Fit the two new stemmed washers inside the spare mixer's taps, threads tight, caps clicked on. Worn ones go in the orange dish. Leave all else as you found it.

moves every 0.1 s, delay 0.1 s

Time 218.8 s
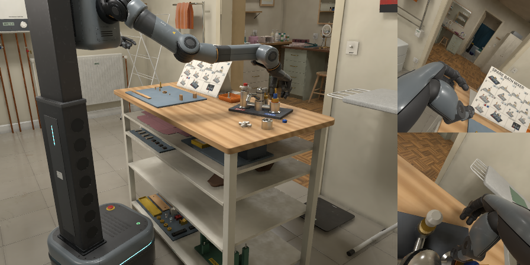C519 R594588628500600500584500555056t515508624i527580625m506580625r487540567e489532591 L396544783582537457454500411019t517478624i526429625m506456575r487460567e293514711

R488499492
R476500481500501500500 L501500499
R480500471500506500500 L501499498
R492498467500513500500
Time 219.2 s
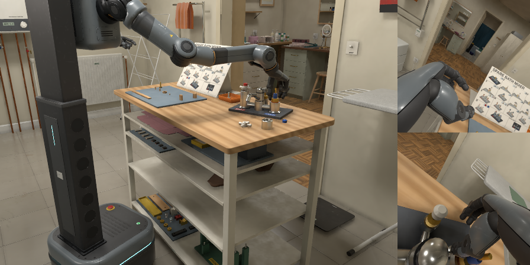C519 R589588625500600500584500555050t517513624i527580625m506580625r487540567e484537584 L396545783582537457454500411019t517478624i526429625m506456575r487460567e293514711

R499499478500516500500
R500500492500517500500
R500500501500517500500
R500500502499517500500
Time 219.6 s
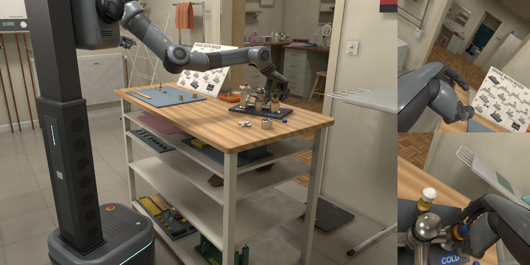C519 R587587615500600500594500535050t516514624i527580625m506580625r487540567e479541578 L397544783582537458454500411019t517478624i526429625m506456575r487460567e293514711

R500500500499517500500
R500500499500516500500
R500501500500511500500
hold
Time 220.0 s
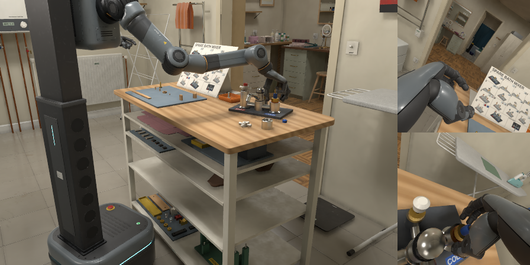C519 R587587615500600501600500508050t516514624i527580625m506580625r487540567e478543583 L396544783582537458454500411019t517478624i526429625m506456575r487460567e293514711

hold
hold
Rt500501500i500498500m500498500
Rt500504500i500495500m500494500
hold
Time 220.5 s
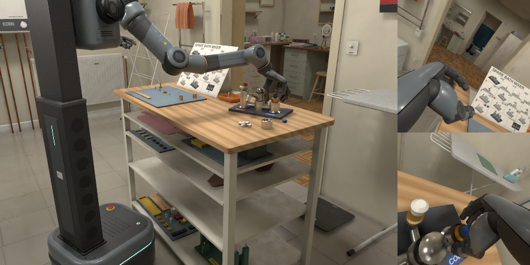C519 R587587615500600500600500506050t516514624i527580625m506579625r487540567e478543583 L396544783582537458454500411019t517478624i526429625m506456575r487460567e293514711

Rt500504500i500495500m500494500
Rt500504500i499495500m500494500
Rt500504500i499494500m500494500
Rt500504500i499495500m500494500
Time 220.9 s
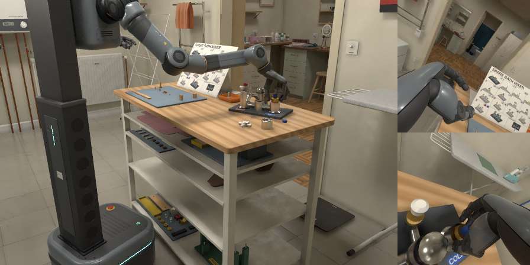C519 R587587615500600500600500506038t517518624i526574625m506572625r487540567e478543583 L396544783582537458454500411019t517478624i526429625m506456575r487460567e293514711

Rt500505500i499494500m500494500
Rt500505500i499494500m500494500
Rt500505500i499494500m500499500
Rt500500499i499494500
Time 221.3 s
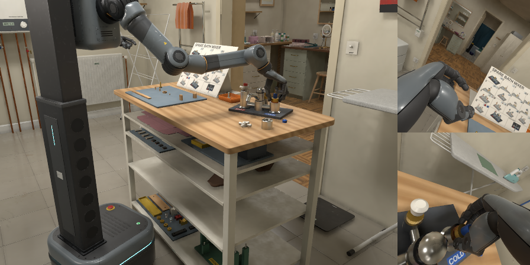C519 R587587615500600500600500506026t517523624i525566625m506565625r487540567e478543583 L397544783582537458454500411019t517478624i526429625m506456575r487460567e293514711

Rt500505499i500497499m500495498
Rt502522494i499489496m500487495r500500498
Rt504534488i499484494m500482492r500500497
R499499500
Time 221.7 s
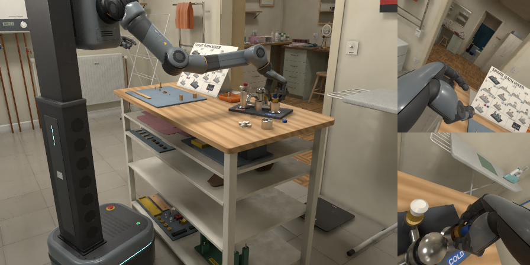C519 R587587615500600500600500506023t517524623i525563625m506564625r487540566e478543583 L397544783582537458454500411019t517478624i526429625m506456575r487460567e293514711

Rt504535487i499483494m500481492r500500497
Rt504538484i498481493m500478490r500500497
R499499500500500500500t505542481i498479492m500476488r500500497
Rt505543479i498478491m500475487r500500497
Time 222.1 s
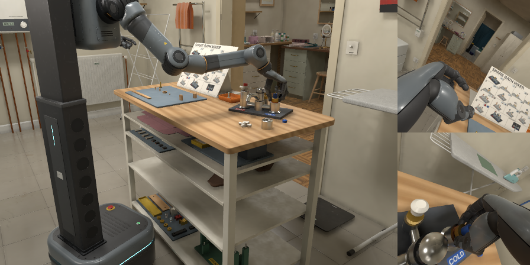C519 R587587615500600500600500506021t517526623i525563625m506565626r487540562e477543583 L397544783582537458454500411019t517478624i526429625m506456575r487460567e293514711

Rr500500497
R500500499500494501500
R500500499500486501500r500501498
R500500499500481501500
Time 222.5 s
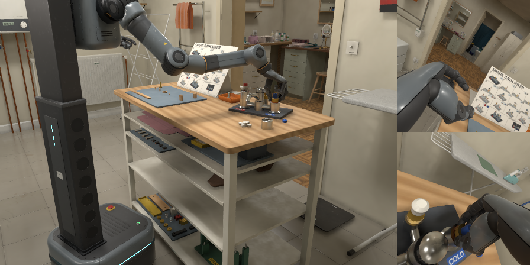C519 R587587615500600500600500509020t516526623i525562625m506565626r487540559e478543582 L396545783582537458454500411019t517478624i526429625m506456575r487460567e293514711

R500500499501481501500
R500500499501481501500r500501499
R500500499501481501500
R500500499500481501500
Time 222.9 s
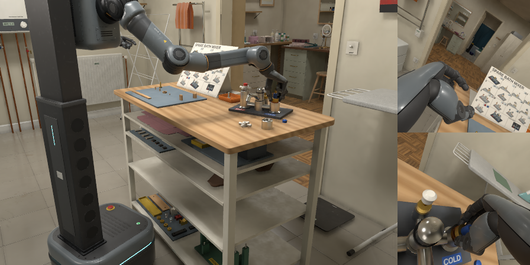C519 R587587615501600500592500539020t516526623i525562625m506565626r487542557e480540577 L396544783582537458454500411019t517478624i526429625m506456575r487460567e293514711

R501500499500480501500
R501500499500481501500
R501500499501481501500
R501500499501487501500
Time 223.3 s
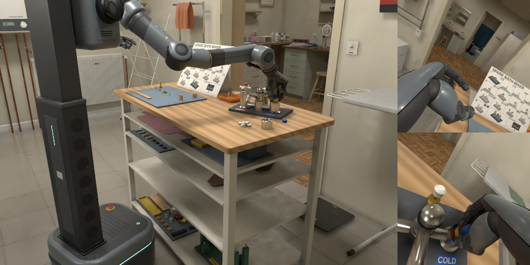C519 R586587615501600500579500561020t516526623i525562625m506565626r487542557e482537577 L396544783583537458454500411019t517478624i526429625m506456575r487460567e293514711

hold
hold
R500500500500500500500
hold
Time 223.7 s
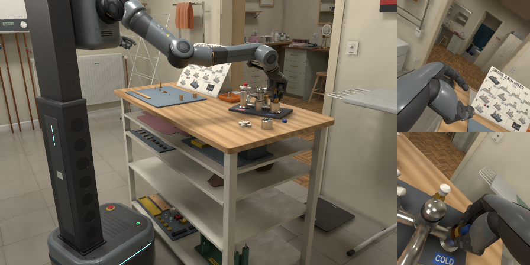C519 R586587615501600501572499570020t516526623i525562625m506565626r487542557e484535576 L396544783582537458454500411019t517478624i526429625m506456575r487460567e293514711

hold
hold
R500500500500500500500
hold
hold
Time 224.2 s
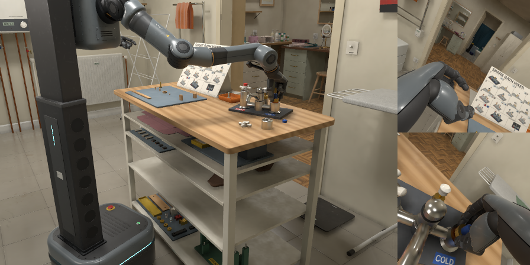C519 R586587615502600501572498569020t516527623i525562625m506565626r487542557e483536576 L396544783582537458454500411019t517478624i526429625m506456575r487460567e293514711

hold
Rt508542479m500474486r500501499
R501500500500501501500t504525492i499488496m500485494
R502500499499503501500t500502500i500499500m500498500r500499500
R502500499499505501500t500499500i500501500m500501500r500499501
R502500499499505501500t500499500i500501500m500502500
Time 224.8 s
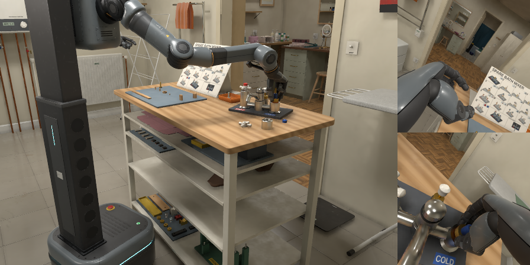C519 R586587615501600500574499567023t516525624i525563625m506565626r487542556e483536577 L396544783582537458454500411019t517478624i526429625m506456575r487460567e293514711

R501501499500505501500t500500499i500502500m500503500
R500501499500505500500t500499500i500503500m500503500
R500500499500506500500t500495499i501509499m500507499r500499503
R500499500500507500500t501494500r500499505
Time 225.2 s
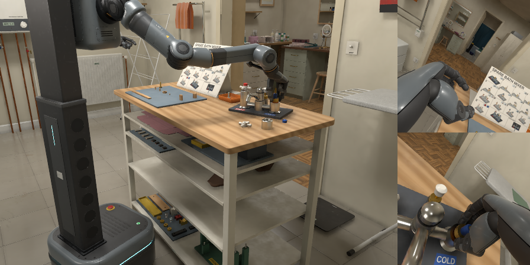C519 R587587615500600500579500562027t516523623i525565625m506568626r487542557e483536576 L396544783582537458454500411019t517478624i526429625m506456575r487460567e293514711

R500500501500510500500t501498500i501506500r500499505
R500501500500515500500r500499506
R500501500499517500500
R500499500499518499500t500501500r500500503
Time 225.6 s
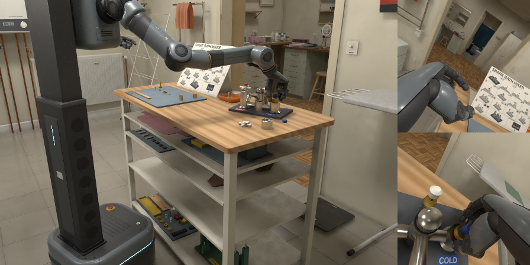C519 R587587615500600500589500545038t517519623i526574625m506574625r487540564e480539577 L397544783582537458454500411019t517478624i526429625m506456575r487460567e293514711

R500500501500518499500t500501500
R500500500500518500500r500500501
R500500500500518500500
R500500500499516500500
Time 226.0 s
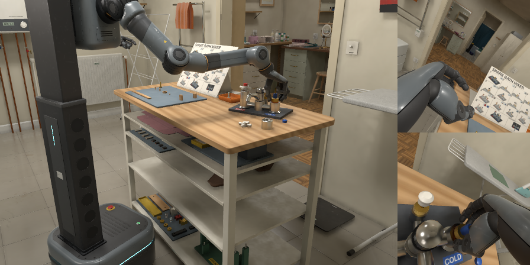C519 R587587615500600500598500520037t517520623i526574625m506574625r487540566e478542581 L396544783582537458454500411019t517478624i526429625m506456575r487460567e293514711

R500500501499511500500
R500500500
R500500500500501500500
hold
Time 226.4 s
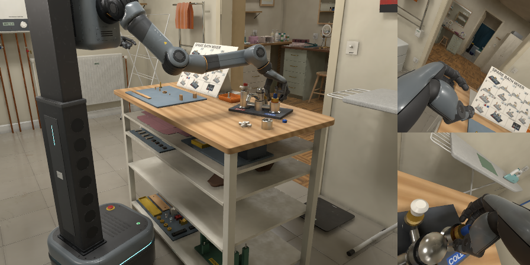C519 R587587615500600500600500506037t517520623i526574625m506574625r487540567e478543582 L396545783582537458454500411019t517478624i526429625m506456575r487460567e293514711

hold
Rt500504500i500495500m500494500
hold
Rt500504500i500495500m500494500
Rt500501500i500495500m500494500
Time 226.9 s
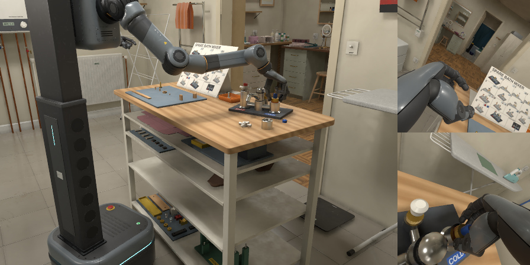C519 R587587615500600500600500506030t517523623i526570625m506569625r487540567e478543583 L396544783582537458454500411019t517478624i526429625m506456575r487460567e293514711

Rt500499500i500495500m500494500
Ri499495500m500497500
Rt500499500i499495500m500500499
Rt501506499i500497499m500495498
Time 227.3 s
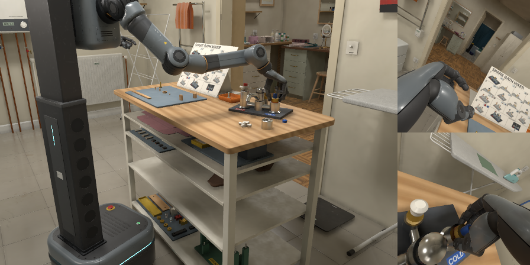C519 R587587615500600500600500506026t517522624i525564625m506565625r487540567e478543583 L397544783582537458454500411019t517478624i526429625m506456575r487460567e293514711

Rt502523494i499490496m500488495r500500498
Rt503534488i499484493m500482492r500500497
Rt503531489i499484494
Rt503533488i499483494m500481492r500500497
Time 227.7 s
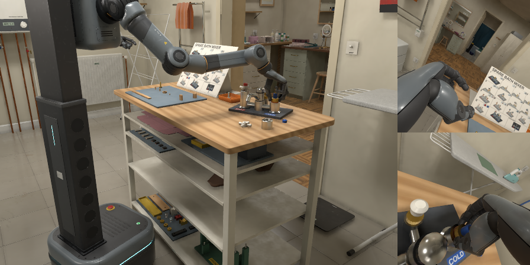C519 R587587615500600500600500506021t517525623i525562624m506564625r487540564e478543583 L397545783582537458454500411019t517478624i526429625m506456575r487460567e293514711

Rt504536485i499482493m500479490r500500497
Rt505540482i498480492m500477489r500500497
Rt505542480i498479491m500476487r500500497
hold
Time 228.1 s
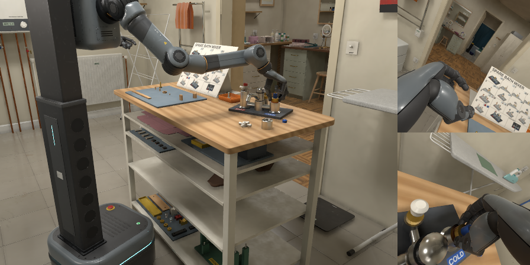C519 R587587615500600500600500506021t517526623i525562624m506564625r487540560e478543583 L396545783582537458454500411019t517478624i526429625m506456575r487460567e293514711

Rt505541481r500501497
R499500499500493500500
R499500499501485501500
R500500499501482501500r500501499
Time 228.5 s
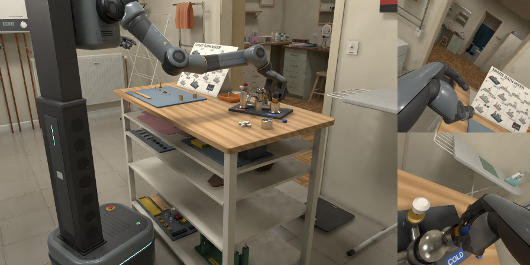C519 R587587615501600499599499513020t517526623i525562624m506564625r487541558e478543582 L396545783582537458454500411019t517478624i526429625m506456575r487460567e293514711

R500500499500481501500
R500500499500481501500
R500500499501481501500
R500500498501481501500
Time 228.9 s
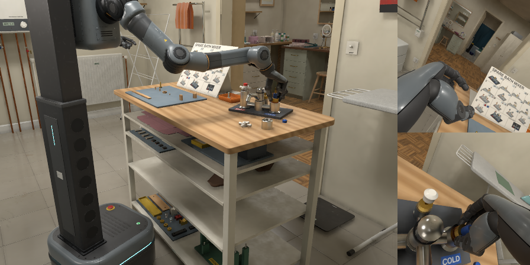C519 R587587615500600500590500543020t517526623i525562624m506564625r487542557e480540577 L396545783582537458454500411019t517478624i526429625m506456575r487460567e293514711

R500500498500480501500
R500500498500480501500
R501500498501482501500
R501500499501488501500
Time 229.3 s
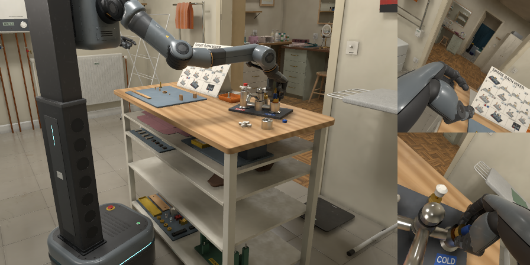C519 R586587615500600500576500565020t517526623i525562624m506564625r487542557e483536576 L396545783583537458454500411019t517478624i526429625m506456575r487460567e293514711

hold
hold
hold
R501500499499501500500t502525492i499488496m500486494
R501500499499502500500t500502500i500499500m500499500
